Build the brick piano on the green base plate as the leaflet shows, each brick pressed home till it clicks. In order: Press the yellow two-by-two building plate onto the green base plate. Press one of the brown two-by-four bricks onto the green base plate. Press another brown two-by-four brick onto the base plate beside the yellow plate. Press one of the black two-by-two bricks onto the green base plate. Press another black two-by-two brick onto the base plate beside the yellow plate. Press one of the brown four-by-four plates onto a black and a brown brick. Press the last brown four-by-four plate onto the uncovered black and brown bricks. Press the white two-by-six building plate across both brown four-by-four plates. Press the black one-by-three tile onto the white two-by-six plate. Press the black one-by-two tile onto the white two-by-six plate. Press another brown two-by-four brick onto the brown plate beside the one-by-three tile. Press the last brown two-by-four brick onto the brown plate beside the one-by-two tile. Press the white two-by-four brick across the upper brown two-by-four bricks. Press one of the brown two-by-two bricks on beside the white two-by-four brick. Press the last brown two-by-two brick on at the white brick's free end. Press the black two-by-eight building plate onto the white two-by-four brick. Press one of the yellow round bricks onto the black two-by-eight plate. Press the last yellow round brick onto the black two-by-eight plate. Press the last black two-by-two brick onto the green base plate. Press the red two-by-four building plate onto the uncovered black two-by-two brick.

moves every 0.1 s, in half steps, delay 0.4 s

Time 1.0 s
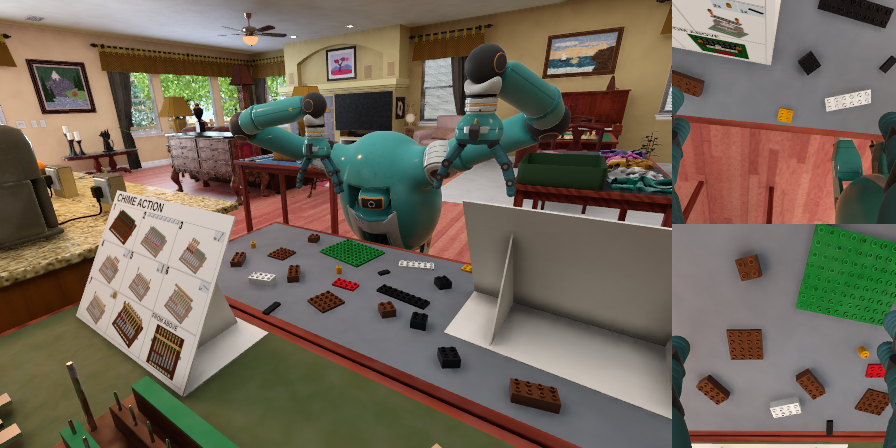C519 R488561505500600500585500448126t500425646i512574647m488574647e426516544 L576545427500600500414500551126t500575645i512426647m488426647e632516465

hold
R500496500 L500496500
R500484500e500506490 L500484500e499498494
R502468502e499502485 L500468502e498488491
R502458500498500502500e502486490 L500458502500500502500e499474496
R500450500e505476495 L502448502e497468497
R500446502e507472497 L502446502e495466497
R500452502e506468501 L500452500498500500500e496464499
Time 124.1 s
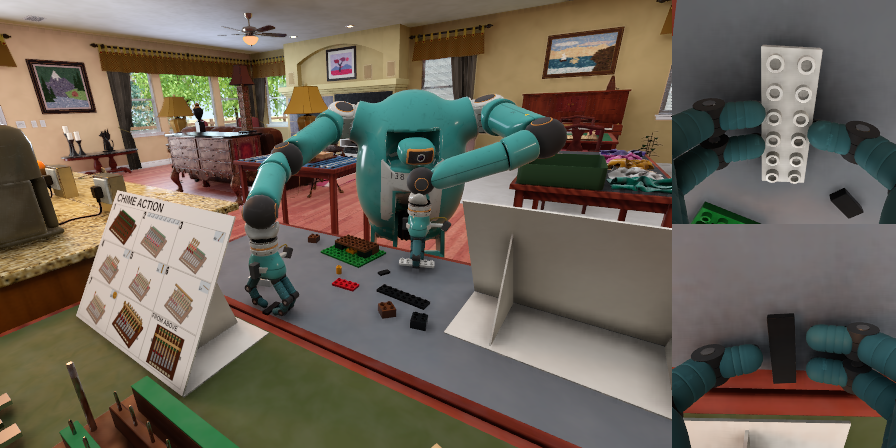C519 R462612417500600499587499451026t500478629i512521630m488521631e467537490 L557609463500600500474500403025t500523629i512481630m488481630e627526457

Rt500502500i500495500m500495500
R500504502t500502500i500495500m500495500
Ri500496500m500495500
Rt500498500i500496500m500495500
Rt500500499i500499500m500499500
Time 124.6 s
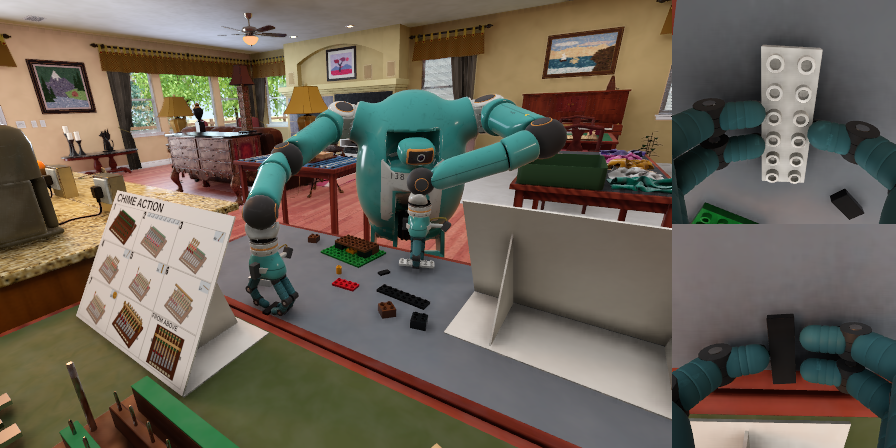C519 R462612417500600499587499451016t500483629i512516630m488516630e467537490 L557609463500600500474500403025t500523629i512481630m488481630e627526457

Rt500504498i500497498m500498498
Rt500509496i500496497m500496497
Ri500495497
Rt500508497i500494498m500494498 Li500508496m500507497
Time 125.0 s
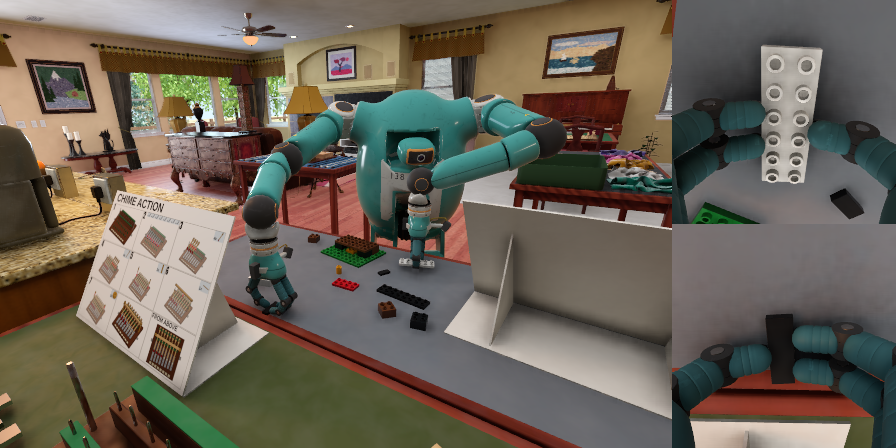C519 R462612417500600499587499451013t500483629i512512630m488512630e467538490 L557609463500600500474500403025t500523629i512481630m488481630e627526457

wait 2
Rt500508496 L500492500500502500500
R500502500 L500482500500508500500
R500500500 L497468503500516500500
L494456509500522500500
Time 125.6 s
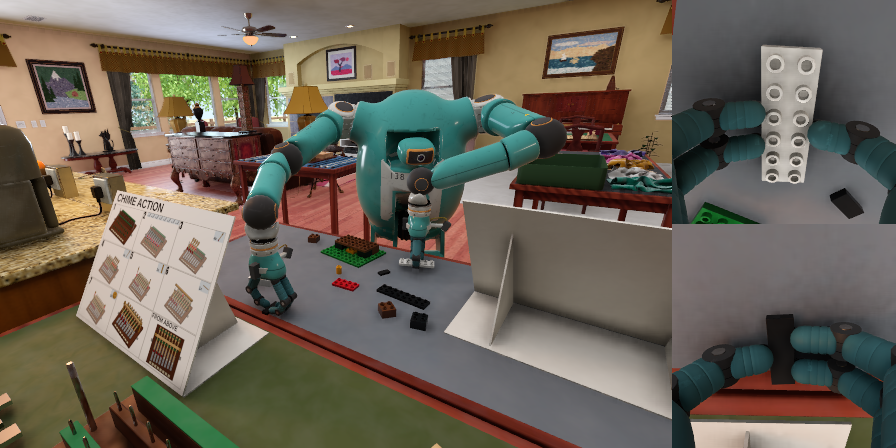C519 R462612417500600499587499451010t500485628i512512630m488512630e467538490 L557609463500600500474500403025t500523629i512481630m488481630e627526457

L488448518500526500500
R502500500 L482448525502528498500
R502498500 L482460525502524498500
R500498500 L487474520500518500500
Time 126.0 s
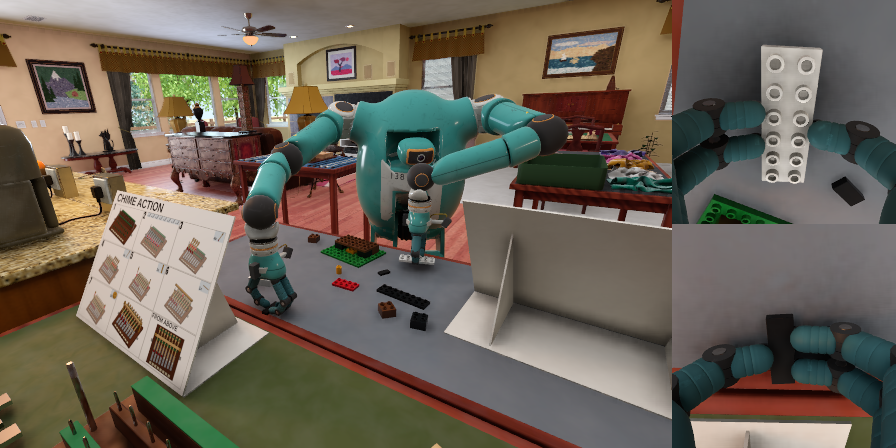C519 R462612417500600499587499451010t500485629i512512630m488512630e467537490 L557603463500600500466500406025t500523629i512481630m488481630e627521456

R498498502 L493490513500510500500e490488500
R500494502t500509496i500493497m500492497 L497504505500506500500
R500488500500496500500 L498506502
R500480498500492502500
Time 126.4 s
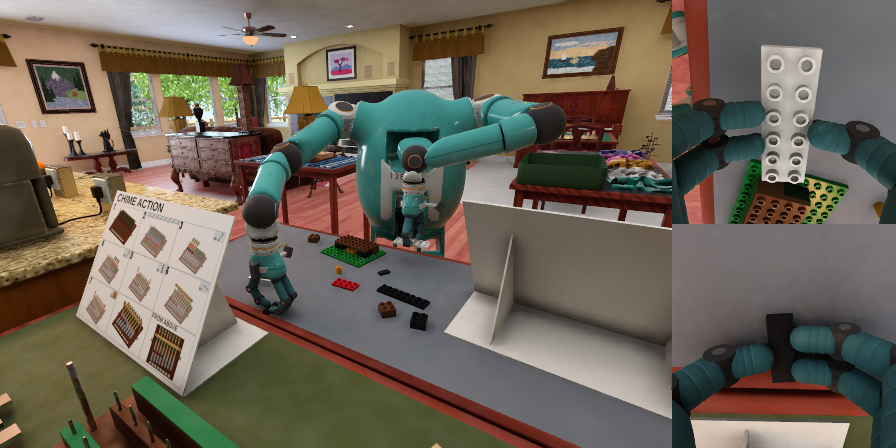C519 R462612417500600499587499451010t500485629i512512630m488512630e467537490 L553594468501600501449501414025t500523629i512481630m488481630e623516456

R500464498500484500500e487474501
R500448500502478500500
R498440502500476500500
R500446500500476500500
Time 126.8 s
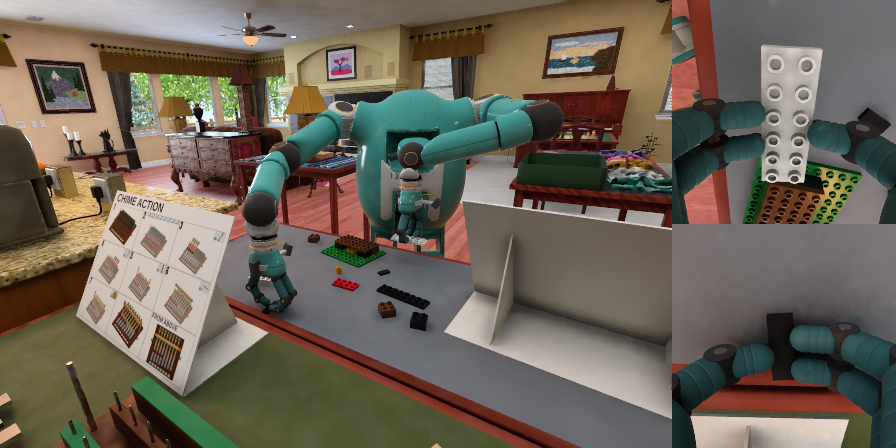C519 R462610417500600499588500453009t500485630i512512630m488512631e466536491 L552593469501600500445501416025t500523629i512481630m488481630e622516456

R500460500502482500500
R502476500500488498500
R500488500500494498500
hold
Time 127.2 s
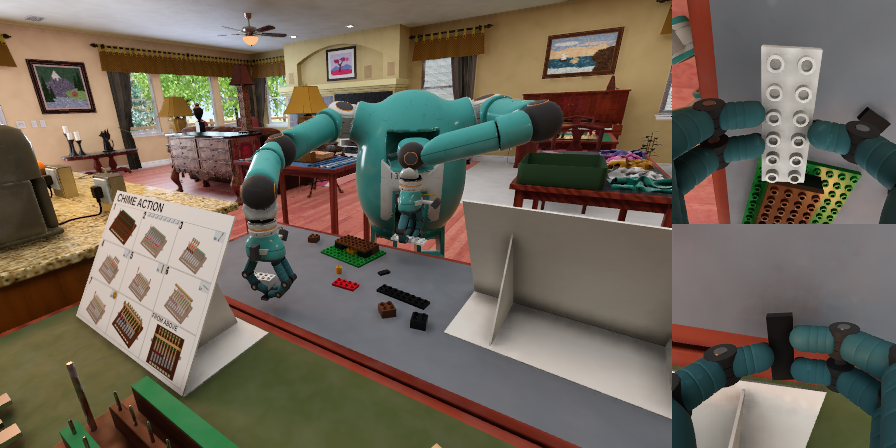C519 R462598417500600499595500468009t500485630i512512631m488512631e462529491 L552593469501600500445501416025t500523629i512481630m488481630e622516456

hold
hold
hold
hold
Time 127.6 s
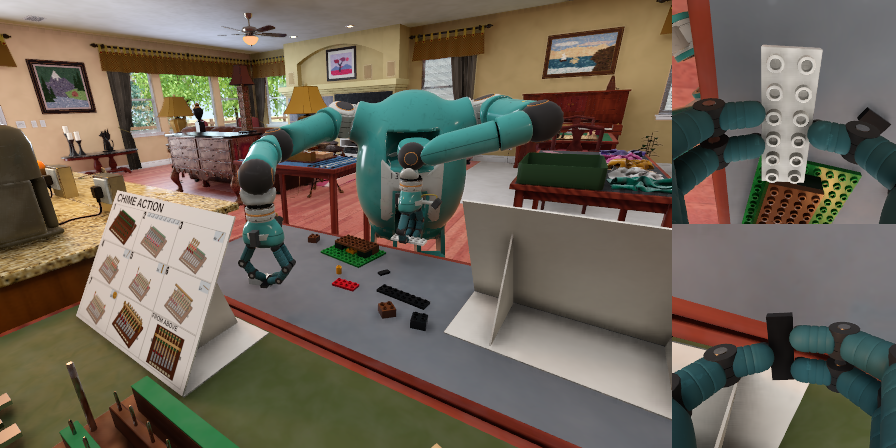C519 R462594417500600500597500475009t500485630i512512631m488512631e461528491 L552593469501600500446501416025t500523629i512481630m488481630e622516456

B499496494
B497489485
B494481475
B492475468
B491471463
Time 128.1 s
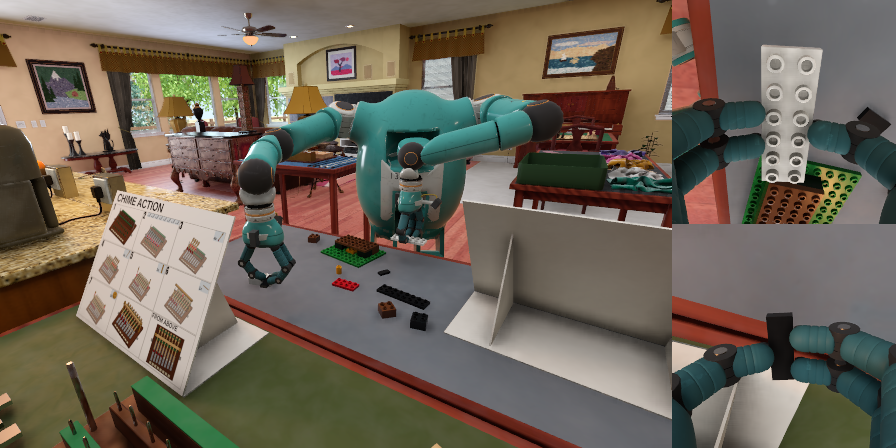C519 R461594418500600500597500475009t500485630i512512631m488512631e461528492 L552593470500600500445501416025t500523629i512481630m488481630e621516456

B491469460
B491470461
B492474465
B494479472
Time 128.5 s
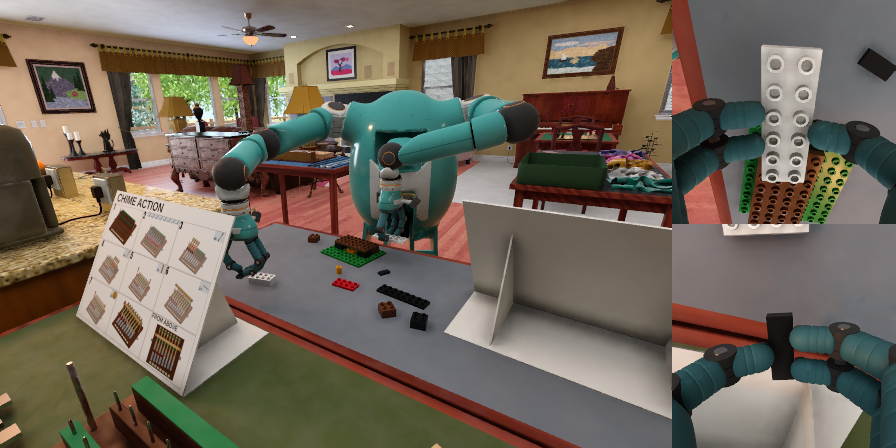C519 R439594433500600500594500466009t500485630i512512631m488512631e446528507 L534593477501600500437501422025t500523629i512481630m488481630e602516456

B496485480
B498493490
hold
hold
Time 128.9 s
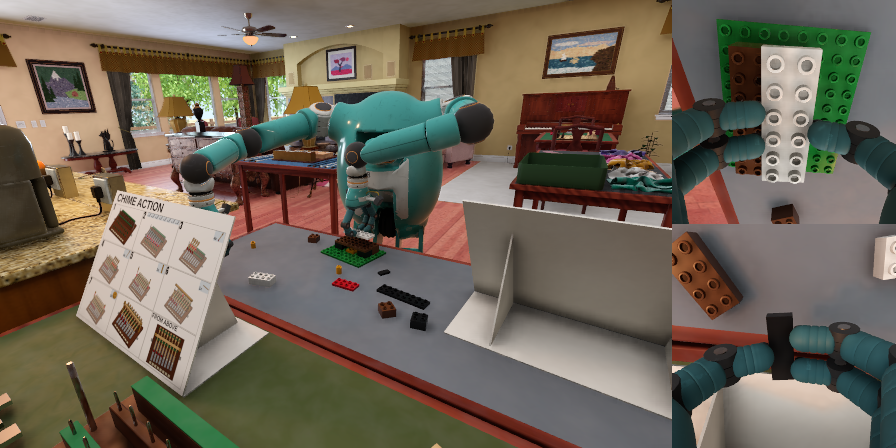C519 R415594454501600500590499456009t500485630i512512631m488512631e430528526 L515593487501600500429501429025t500523629i512481630m488481630e580516459

Rt500509494
Lm500507498
hold
hold
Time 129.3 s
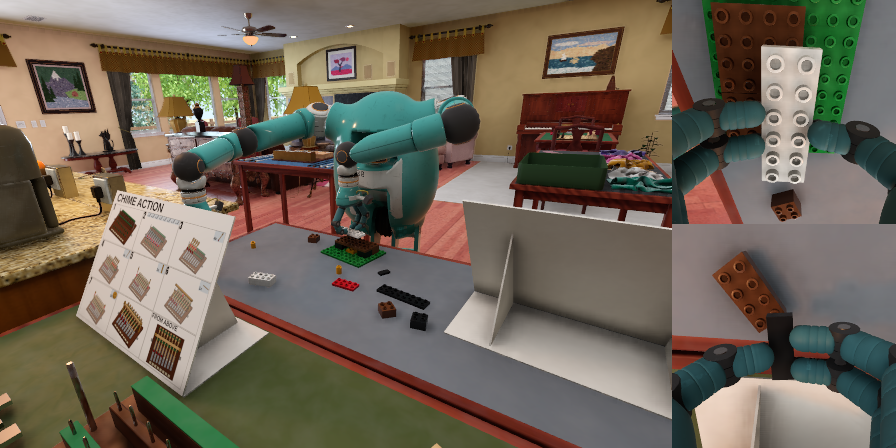C519 R413594457501600500589499454009t500485630i512512631m488512631e428528529 L512593488501600500428501430025t500523629i512481630m488481630e577516459

hold
L500512500
L500522502
L500526502
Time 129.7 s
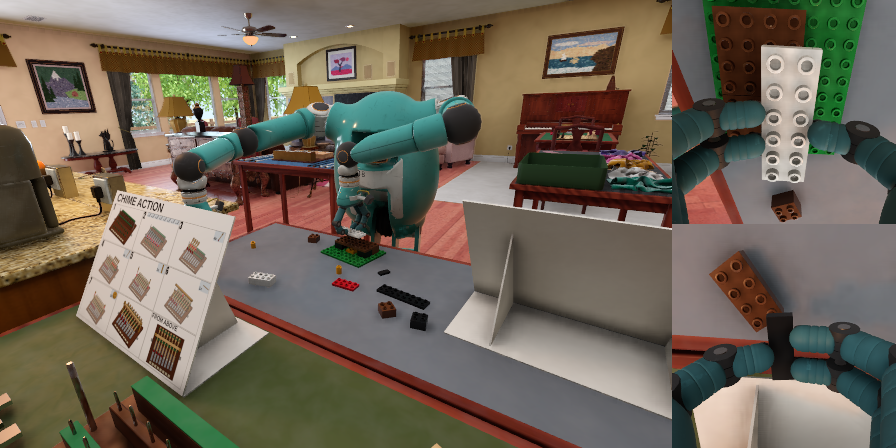C519 R412594457500600500589500454009t500485630i512512631m488512631e428528529 L512593488501600500428501430025t500523629i512481630m488481631e577516459

L500524500
L500514500
hold
hold
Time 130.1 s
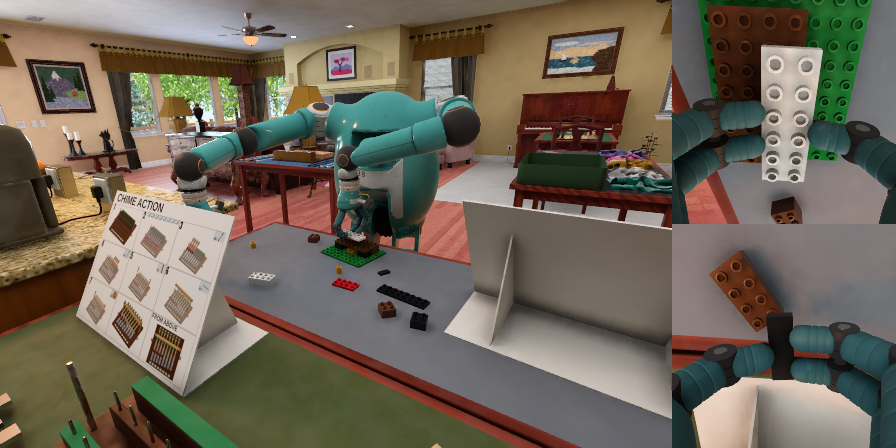C519 R412594457500600500589500454009t500485630i512512631m488512631e428528529 L512597488501600500428501430025t500523629i512481630m488481631e577518460

L502502500
L504502501502500500500
L506502501
L506504501502498502500
L506508501
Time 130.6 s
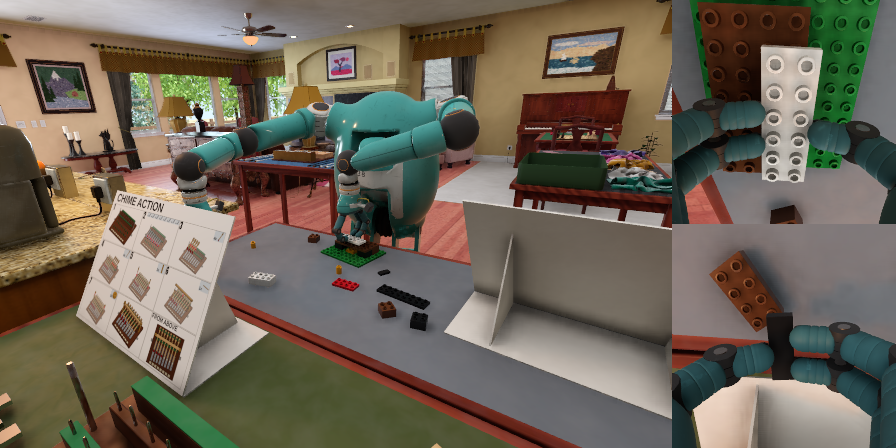C519 R412594457500600500589500454009t500485630i512512631m488512631e428528529 L512599488501600500428501430025t500523629i512481630m488481631e577519460

L504510501
L502508500
L500506500
L500506500
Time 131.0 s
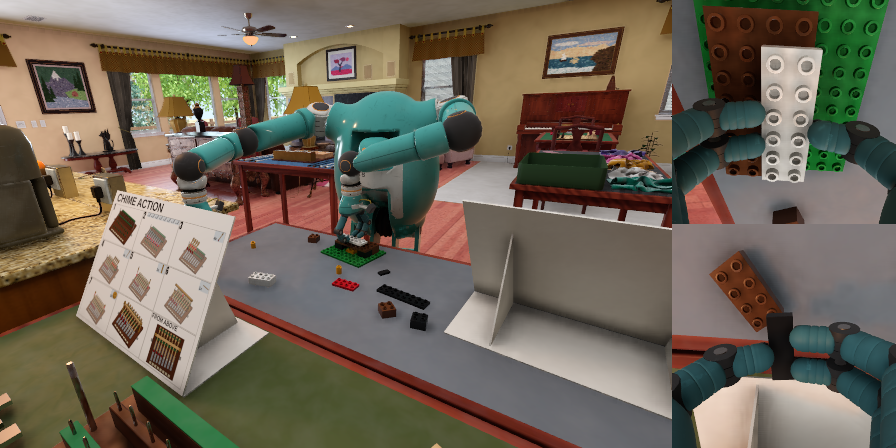C519 R412594457500600500589500454009t500485630i512512631m488512631e428528529 L514600488500600501429501430025t500523629i512481630m488481631e578520459

hold
hold
L500510500
L500514500t500485492i500512493m500511495
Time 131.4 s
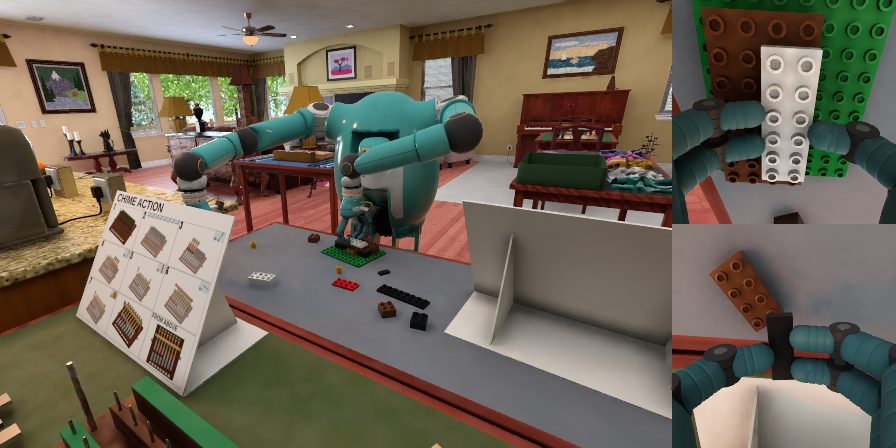C519 R412594457500600500589500454009t500485630i512512631m488512631e428528529 L514602488499600501429500430025t500523629i512481630m488481631e579521459

L500518500t500483491i500514493m500513494
L500520500
Lm500515493
Lt500484492
hold
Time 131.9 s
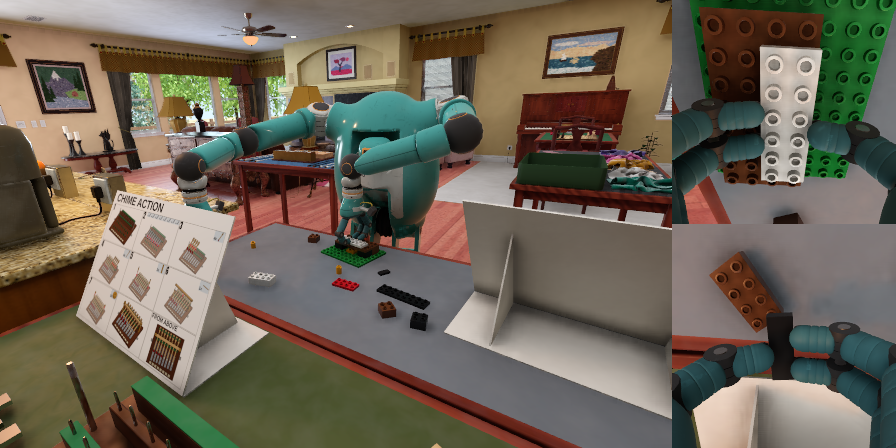C519 R413594457500600500589500454009t500485630i512512631m488512631e428528529 L514602488499600501429500430026t500523628i512480630m488480630e579521459

hold
L502512500
L502508500t500488495i500511496m500511496
L500504500t500496498i500504499m500504499
L500502500t500501500i500499500m500499500
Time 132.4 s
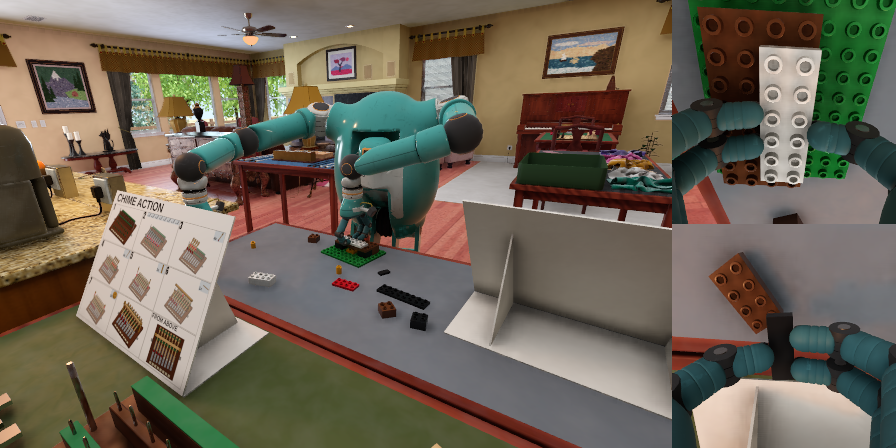C519 R413594457500600500589500454009t500485630i512512631m488512631e428528529 L514602488499600501429500430026t500523628i512480629m488480630e579522459

Lt500502500i500498500m500498500
Rt500510493i500494498 L500500500
L500498500i500499500m500499500
L500494500t500495501i500503501m500504500
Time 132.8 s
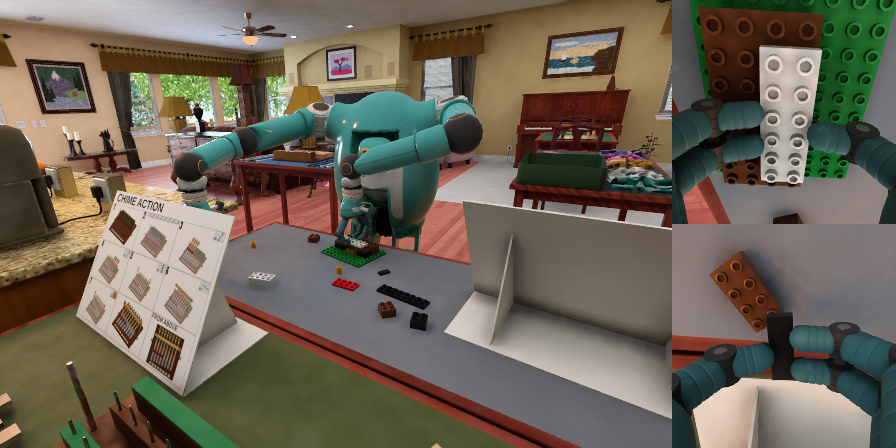C519 R412594457500600500589500454009t500485630i512512631m488512631e428528529 L514602488499600501429500430026t500523628i512480630m488480630e579521459

Lt500494501i500504501
Li500504501m500504501
Lt500497499i500502499m500502499
Lt500490495i500508496m500508496
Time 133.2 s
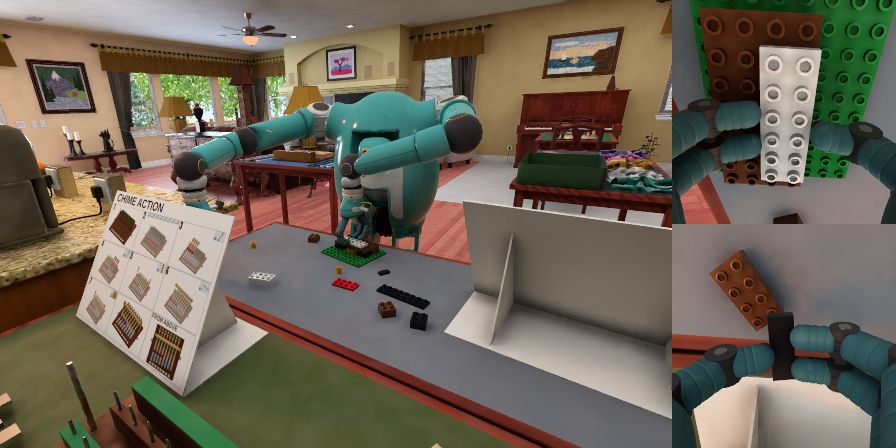C519 R412593457500600500589500454009t500486629i512512631m488512632e428528529 L514601488499600501429501430027t500524628i512479630m488479630e579521459

Lt500484491i500513493m500513493
Lt500482489i500515492m500515492
L500510502503500497500t500481489i500516492m500516492
L500520502505500495500
L502528502505500495500
L502534502505500495500t500482490
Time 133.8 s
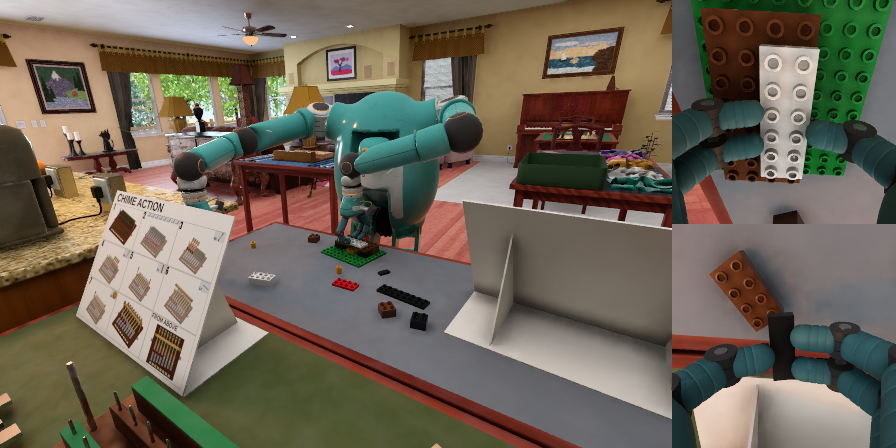C519 R412594457500600500589500454009t500486629i512512631m488512632e428528529 L514601488499600501429500430025t500522630i512480631m488480631e579521459

Rt500509494i500493496m500491494 L502536502505500495500
L502534502
hold
Lt500484494i500515494m500516495
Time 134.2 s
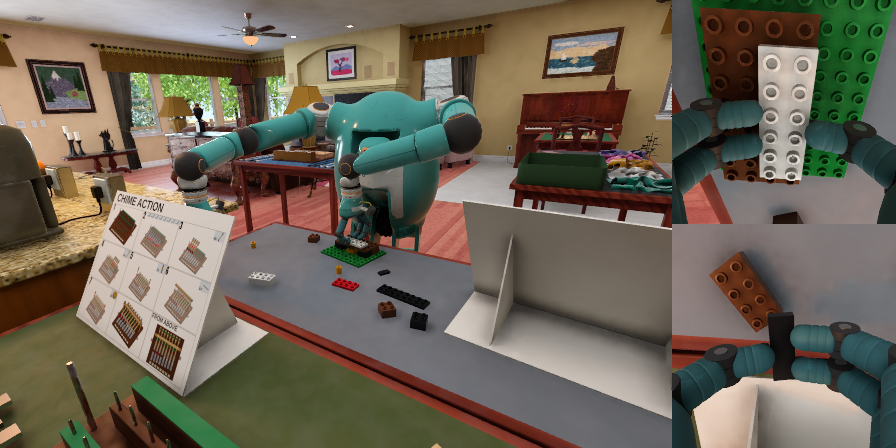C519 R413594457500600500589500454009t500486629i512512631m488512632e429528529 L513602488502600504429504430025t500522629i512479631m488479631e578522460

hold
Lt500487495i500513495m500514496
L503528503t500490497i500511497m500511497
L503518503498500502500t500492499i500509498m500509499
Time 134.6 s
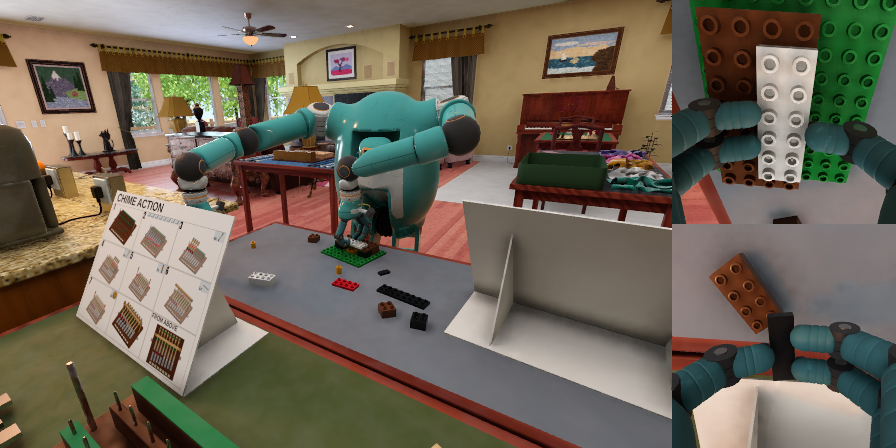C519 R413594457500600500589500454009t500485629i512512631m488512631e429528529 L513603488503600505429506430026t500521627i512479630m488479629e577523460

L503504503495500503500t500495500i500506499m500506500
L503496503497500505500t500498500i500502500m500502500
L502490502497500505500t500500499i500499500m500499500
L500488500m500499499
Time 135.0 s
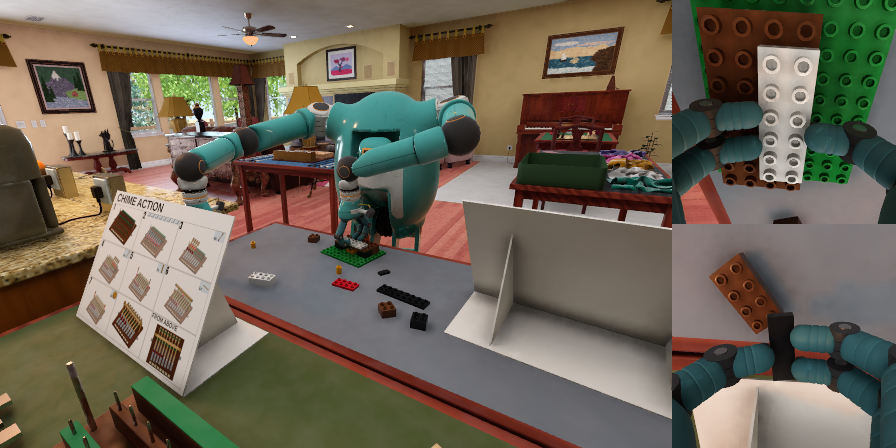C519 R413594457500600500589500454009t500485629i512512631m488512631e428528529 L513603488502600504429505430024t500521627i512480629m488480629e578522460

L500490500i500499499
hold
Lt500500499
Li500499500
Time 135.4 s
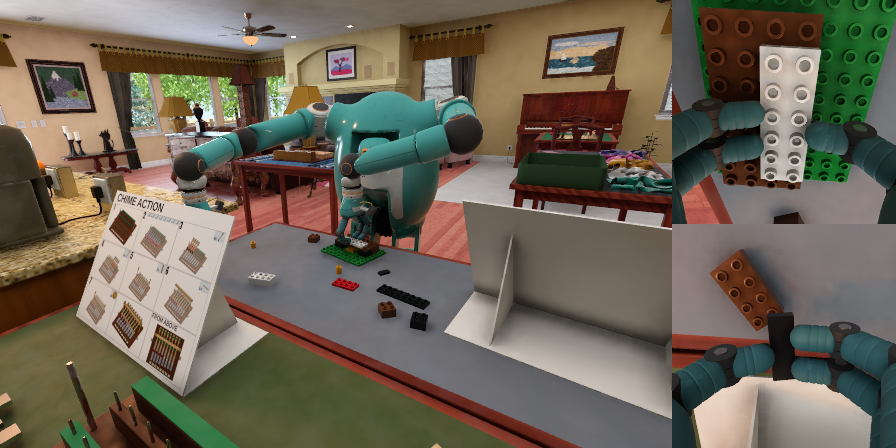C519 R412593457500600500589500454009t500485629i512512631m488512631e428528529 L514601489499600501429501430024t500521628i512480630m488480629e579521459

L500500500
Lt500500499i500498500
L500498500
L500496500
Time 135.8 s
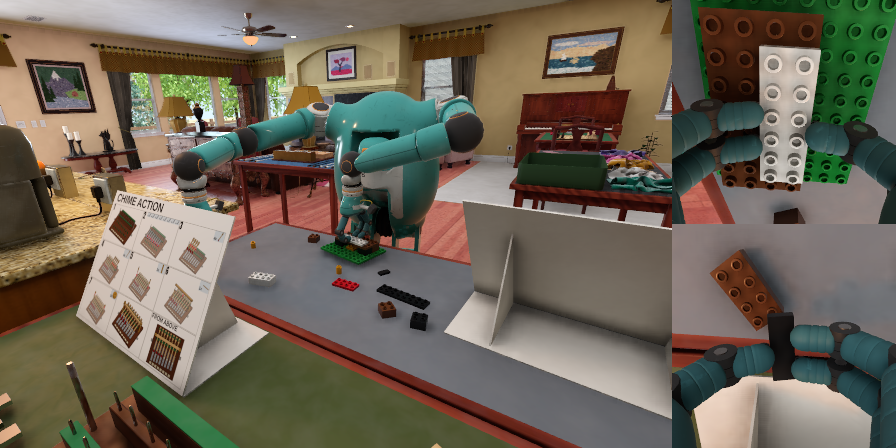C519 R412593457500600500589500454009t500485629i512512631m488512631e428528529 L514600488499600501429501430025t500521627i512480629m488479629e579521459

L500496500i500498501
L500496500
Rt500508495
hold
hold
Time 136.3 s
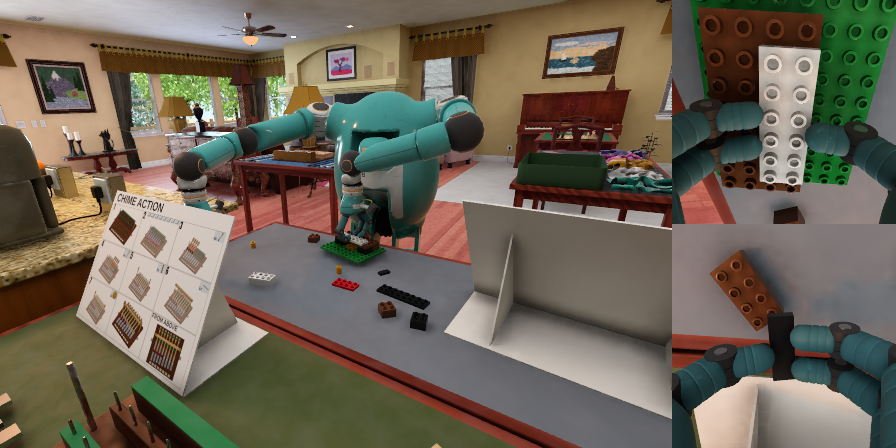C519 R412593457500600500589500454009t500485629i512512631m488512631e428528529 L514600488499600502429501430025t500521626i512480629m488479629e579520459

L500504500t500502500i500496502m500498500
L500506500t500504500i500494501m500497500
Lt500506501i500492501m500496500
Lt500505501i500496500
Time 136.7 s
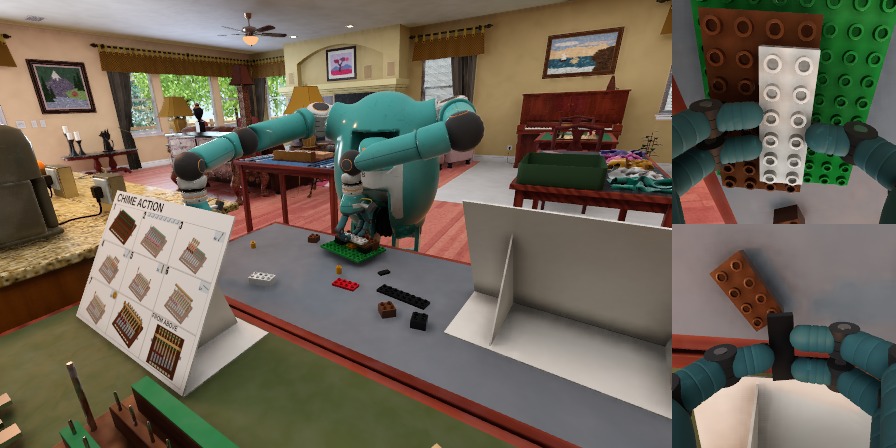C519 R412594457500600500589500454009t500485629i512512631m488512631e428528529 L514599488499600502429501430025t500521626i512480629m488479629e579520459

Li500500499
Li500502500
hold
Lt500503499i500497500m500497500
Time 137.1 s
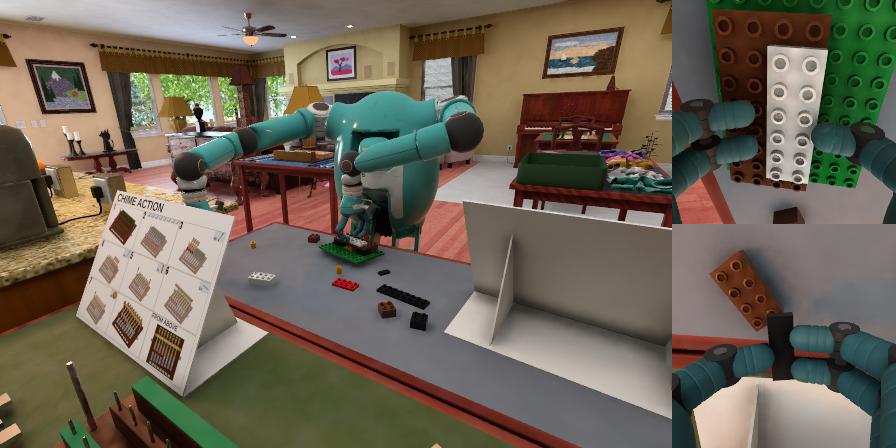C519 R412594457500600500589500454009t500485629i512512631m488512631e428528529 L514600488499600502429501430035t500527628i512473630m488476629e579520459

Lt500504501i500496501m500496501
Lt500504502
Lt500503502m500498501
Lt500504502i500496500m500496501
Lt500504502i500497500
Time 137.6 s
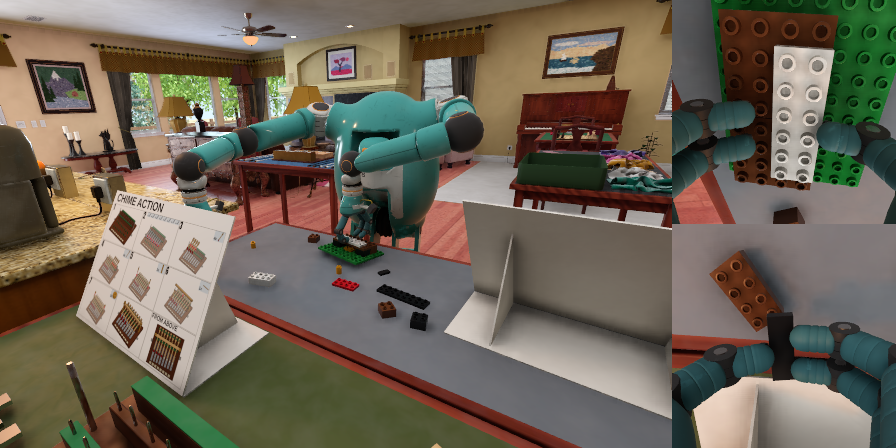C519 R412594457500600500589500454009t500485629i512512631m488512631e428528529 L514600488500600502429501430039t500530628i512474630m488474629e579520459

L500498500t500504504i500495503m500495504
L500496500t500504505
L500494500i500496505m500496505
L500494500t500504506i500497505m500497504
